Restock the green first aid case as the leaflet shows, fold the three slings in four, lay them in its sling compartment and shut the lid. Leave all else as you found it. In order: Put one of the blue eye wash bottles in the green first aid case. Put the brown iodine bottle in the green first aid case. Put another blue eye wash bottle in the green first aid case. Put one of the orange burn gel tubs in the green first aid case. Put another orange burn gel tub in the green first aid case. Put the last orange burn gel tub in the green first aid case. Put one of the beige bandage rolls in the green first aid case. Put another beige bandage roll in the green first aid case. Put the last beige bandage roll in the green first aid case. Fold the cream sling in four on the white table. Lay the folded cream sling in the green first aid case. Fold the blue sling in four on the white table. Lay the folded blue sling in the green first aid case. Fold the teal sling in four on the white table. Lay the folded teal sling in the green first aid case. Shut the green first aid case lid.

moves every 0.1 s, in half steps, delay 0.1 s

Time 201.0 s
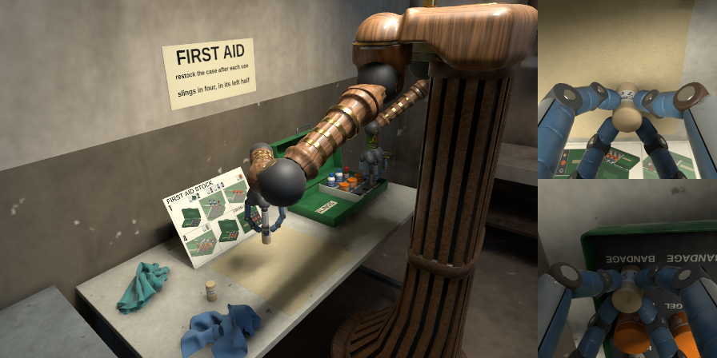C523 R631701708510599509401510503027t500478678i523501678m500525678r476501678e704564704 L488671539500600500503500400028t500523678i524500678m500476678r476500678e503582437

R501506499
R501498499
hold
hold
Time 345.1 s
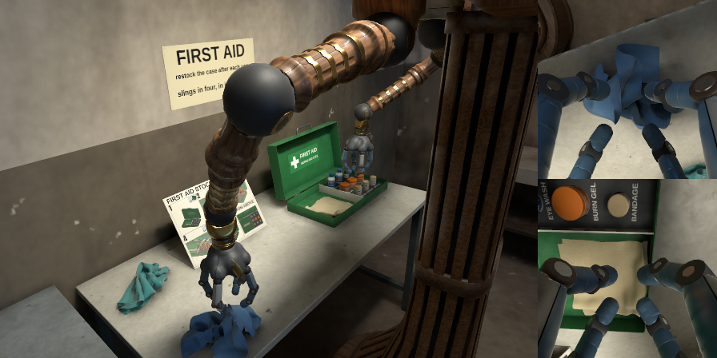C523 R596670661492600500506500400037t500471679i529500679m500528679r472500679e688542668 L464675451500600500470500405059t500539679i539500679m500461678r461500678e496527389

L493508487499524501500e500510503
L493510487499524501500e511520494
L496510487499522501500e503512500
L494508489499522501500e491502508
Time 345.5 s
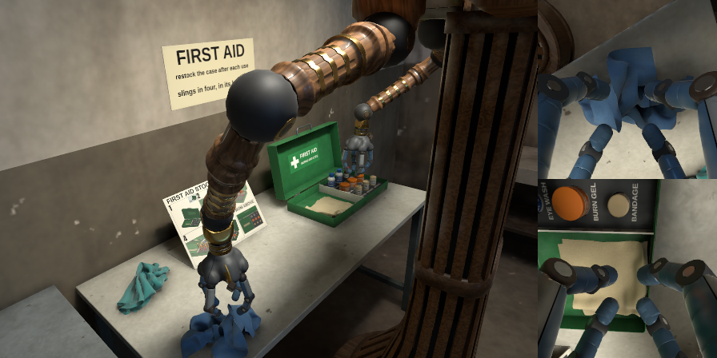C523 R596670661492600500506500400037t500471679i529500679m500528679r472500679e688542668 L462678448500600499453499412059t500539679i539500679m500461678r461500678e497529389

L494508489497522500500e487496510
L494508489499522499500e499506501
L494508489500522500500e511518494
L494508486499522501500e503510500
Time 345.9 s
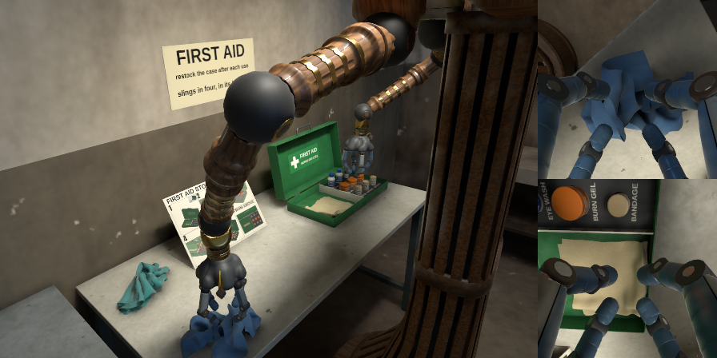C523 R596670661492600500506500400037t500471679i529500679m500528679r472500679e688542668 L460680445500600497439498421059t500539679i539500679m500461678r461500678e496530390

L496510487499522501500e494504506
L494510489499524501500e501512501
L493508490497524500500e510518496
L494508489499522499500e506516500
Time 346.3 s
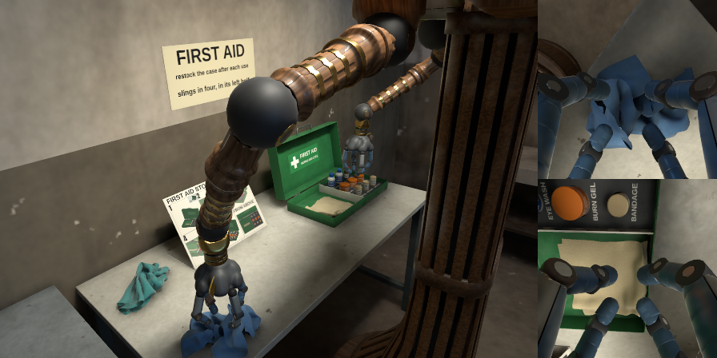C523 R596670661492600500506500400037t500471679i529500679m500528679r472500679e688542668 L459682443499600497425497433059t500539679i539500679m500461678r461500678e497532389

L496508487500522500500
L494508489499520501500e496504504
L496506490499516501500e503512500
L499504496500512500500e510516496
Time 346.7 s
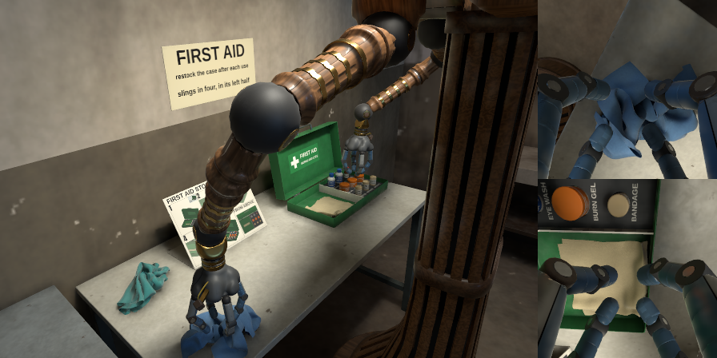C523 R596670661492600500506500400037t500471679i529500679m500528679r472500679e688542668 L457684440499600496415497447059t500539679i539500679m500461678r461500678e497534390

L500502497500508500500
Le504508499
hold
L501498499
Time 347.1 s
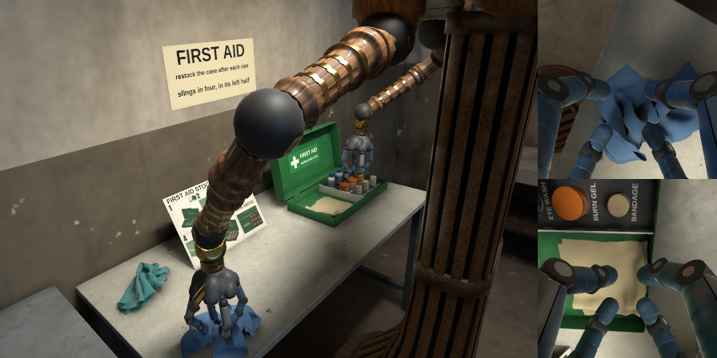C523 R596670661492600500506500400037t500471679i529500679m500528679r472500679e688542668 L457685439499600496412497453059t500539679i539500679m500461678r461500678e499536389

L501498499
hold
hold
L503498500
L504498501
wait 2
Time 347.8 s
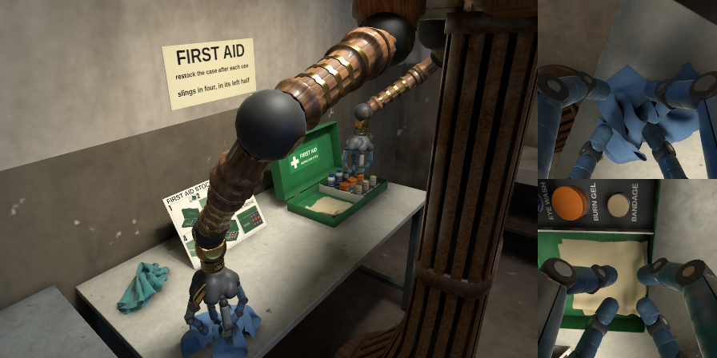C523 R596670661492600500506500400037t500471679i529500679m500528679r472500679e688542668 L457685439499600495412497453059t500539679i539500679m500461678r461500678e499536388

hold
L501504499t500495500i495500500m500504500r504500500
L501512496
L500522492t500495500i495500500r504500500
L499532487t500497500i496500500m500504500r504500500
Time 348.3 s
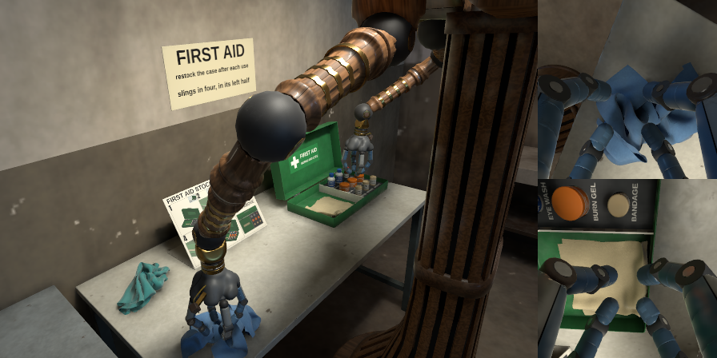C523 R596670661492600500506500400037t500471679i529500679m500528679r472500679e688542668 L457686439499600496412497453053t500536679i536500679m500463678r463500679e499537389

L497540486499502501500i497500499m500502499r502500499
L497544483t500492497i488500495m500512496r512500496
L499546484t500499500i499500500m500499500r500499500
L497546486t500495498i493500497m500507498r507500498
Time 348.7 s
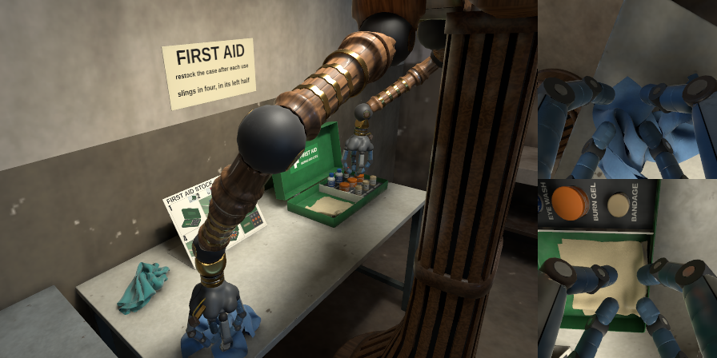C523 R596670661492600500506500400037t500471679i529500679m500528679r472500679e688542668 L456695436499600495412497454044t500531678i531500678m500468677r468500677e499543391

L500548492500502500500t500503502i505500503m500497503r496500503e515550510
L503546497i504500502m500498502r497500502e527560507
L504542504r496500502e518550510
L504536504
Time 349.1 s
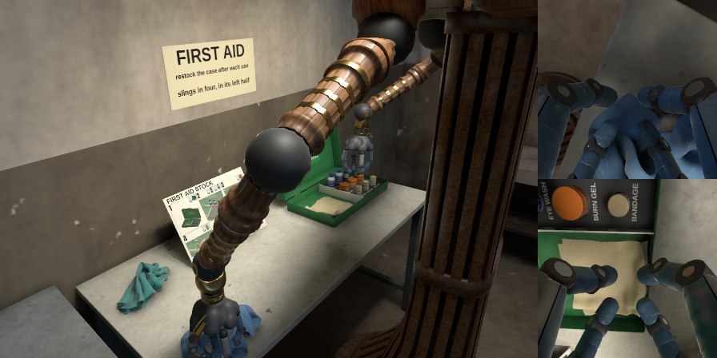C523 R596670661492600500506500400037t500471679i529500679m500528679r472500679e688542668 L455706434499600495411497454042t500531679i530500678m500469678r469500678e502554393

L503524506t500501500
L503514503
hold
L501500499
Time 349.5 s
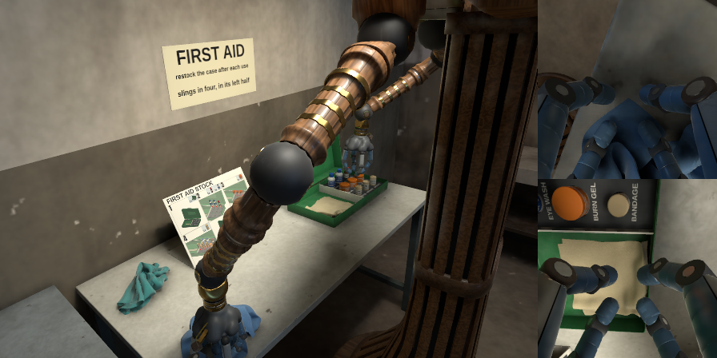C523 R596670661492600500506500400037t500471679i529500679m500528679r472500679e688542668 L456712436499600495411497454044t500532679i532500679m500468679r468500679e503559396

hold
hold
hold
L503502500
L501504499
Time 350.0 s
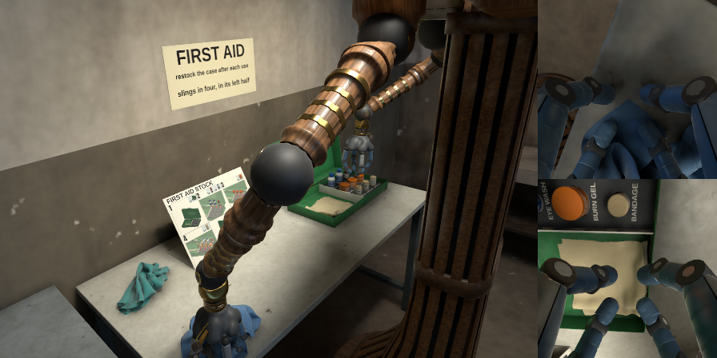C523 R596670661492600500506500400037t500471679i529500679m500528679r472500679e688542668 L456713435499600495411497454045t500532679i532500679m500468679r468500679e503560396

L501504499
L501504501
L503506500
hold
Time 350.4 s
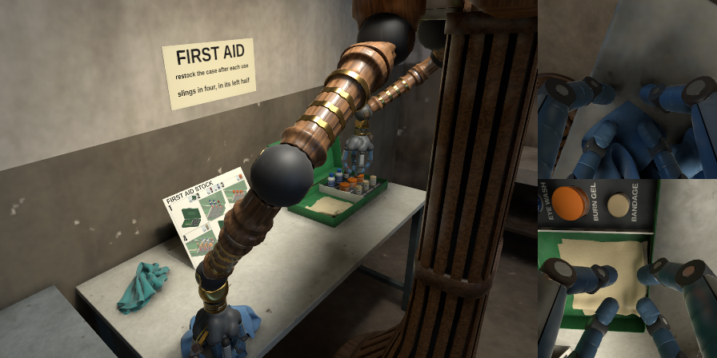C523 R596670661492600500506500400037t500471679i529500679m500528679r472500679e688542668 L456714435499600495411497454045t500532679i532500679m500468679r469500678e503560396

hold
L501504499
hold
Lr498500501
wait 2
L503504500t500495500i495500500m500504500r503500501
L504504501
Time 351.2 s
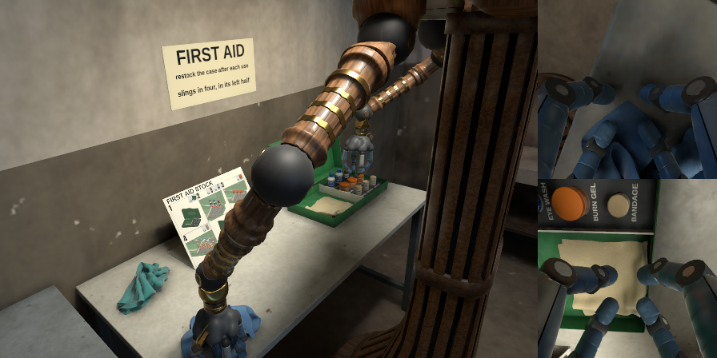C523 R596670661492600500506500400037t500471679i529500679m500528679r472500679e688542668 L456714435499600495411497454044t500532679i532500679m500468679r469500678e503561396

L504504501t500495500i495500500m500504500r503500501
L504504501t500495500i494500500m500504500r504500501
L506504503t500495500i495500500m500504501r503500501
L506504503t500495500i494500500m500504501r504500501
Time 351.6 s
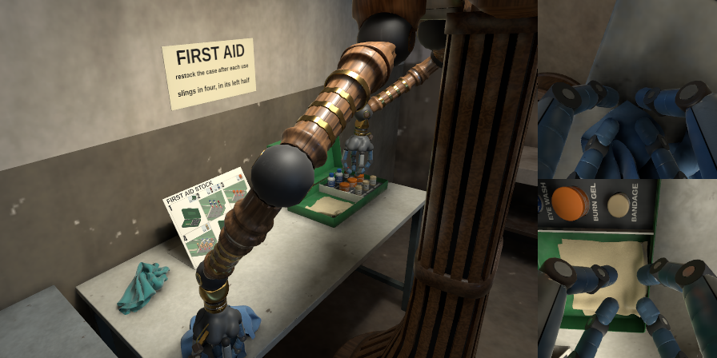C523 R596670661492600500506500400037t500471679i529500679m500528679r472500679e688542668 L456714436498600495411497454032t500525679i525500679m500473679r475501678e503561396

L506504503t500495500i494500500m500505500r504499501
L504504504t500495500i494500500m499505500r504499501
Lt500495500i494500500m499505500r504499501
L504504504t500495499i494500499m499505500r504499500
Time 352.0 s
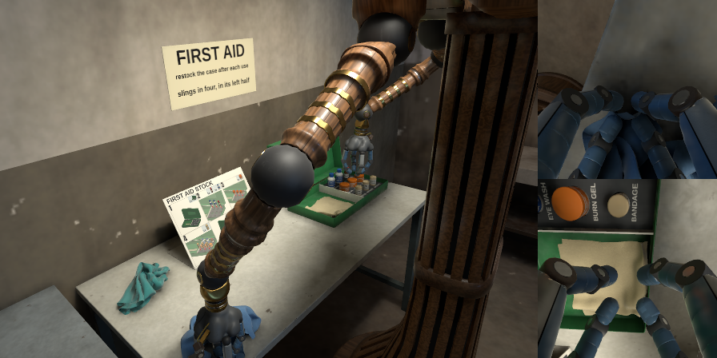C523 R596670661492600500506500400037t500471679i529500679m500528679r472500679e688542668 L456714437499600495411496454020t500519679i519500680m501479679r481501678e503561396

L504504504t500494499i494500499m499505500r504499500
L504504504t500495500i494500499m499505500r504499501
L504504504t500496501i495500500m499504501
L504506504t500495500i494500500m499505500r504499501
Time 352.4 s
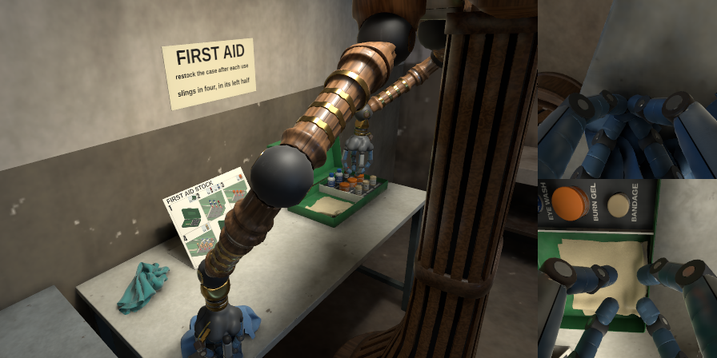C523 R596670661492600500506500400037t500471679i529500679m500528679r472500679e688542668 L456714438499600495411496454009t500514679i513500679m500485679r486501679e503561397

L504506504t500494499i493500499m500506500r499499500
L506508506t500493499i497499498m500507499
L504508504m500505499
Lt500489493i482498490m500514491r515501492
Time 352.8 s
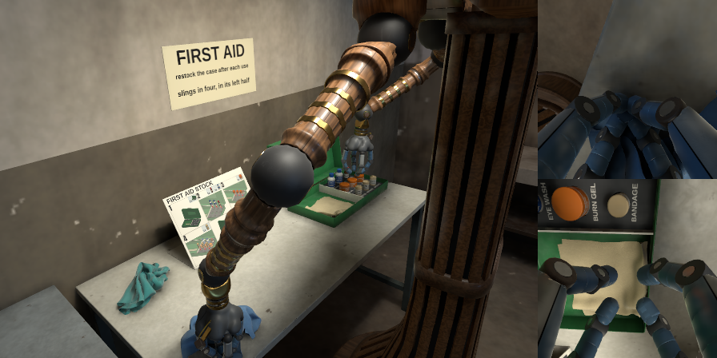C523 R596670661492600500506500400037t500471679i529500679m500528679r472500679e688542668 L457714439499600495411496454002t500511681i513502681m500489680r485499679e503561397

L501506501t500480487i469498481m500525482r528501484
Lt500474482i460498473m500534474r536501476
Li462498473
hold
hold
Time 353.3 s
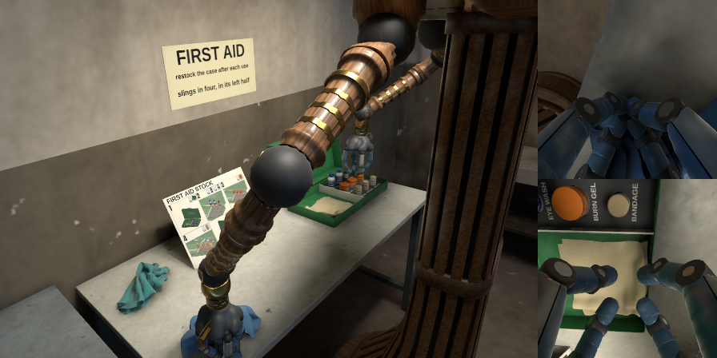C523 R596670661492600500506500400037t500471679i529500679m500528679r472500679e688542668 L457714439499600495411497454000t500509680i511501680m499490679r490499678e503561397

L503498500
L503490500
L503476500
L501464501
L501454501
